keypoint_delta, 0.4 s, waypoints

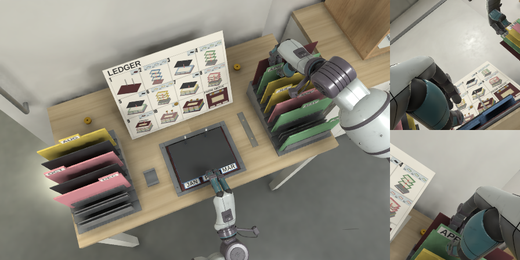R 268 871 578, -9 96 26, -35 -28 90, 13, tips 21 41 153, 33 75 154, 9 74 155. L 56 1057 253, -35 34 87, 6 94 -34, 12, tips 21 -41 153, 30 -75 154, 8 -73 154. Base. Camera 1114, -1 93 38, 100 1 0

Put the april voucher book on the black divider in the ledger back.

R500500500496496511505503488t502511498i496488497m497491498 L500500500500504498500495501t500500500i503500500m501499500 B500500500
